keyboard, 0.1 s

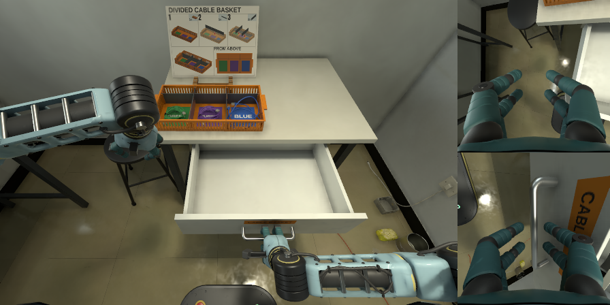R 126 662 172, 0 85 53, 0 -53 85, 29, tips 18 -22 131, 19 23 131, -19 23 131, -19 -23 131. L -236 403 329, -38 88 29, 93 36 11, 36, tips 19 26 131, 19 -26 131, -19 -26 131, -19 26 131. Base. Head 0 52. Camera 1324, 0 79 62, 100 0 0

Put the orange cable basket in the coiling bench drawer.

R> r9 s5
